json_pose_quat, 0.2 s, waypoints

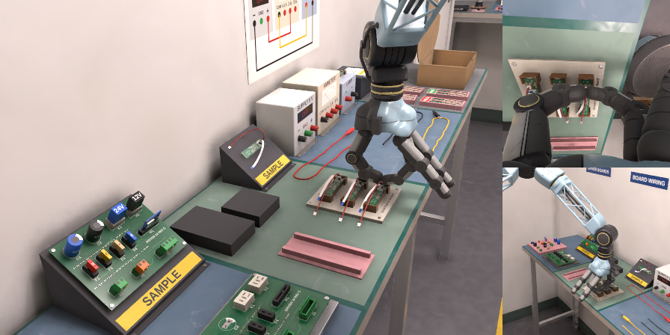R 725 -234 35, -4 6 -100, -100 -2 4, 0, tips 0 -12 158, 30 121 160, 0 9 161, -30 125 157. Camera 477 637 507, 49 -75 -44, -85 -52 -5
{"arm": {"position": [0.725, -0.234, 0.035], "rotation": [0.007, -0.714, 0.700, 0.035], "gripper": 0.000, "thumb": [0.000, -0.012, 0.158], "index": [0.030, 0.121, 0.160], "middle": [0.000, 0.009, 0.161], "ring": [-0.030, 0.125, 0.157]}}

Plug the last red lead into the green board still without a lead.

{"arm": {"position": [0.725, -0.234, 0.031], "thumb": [0.000, -0.011, 0.157], "index": [0.030, 0.120, 0.160], "middle": [0.000, 0.005, 0.159], "ring": [-0.030, 0.118, 0.162]}}
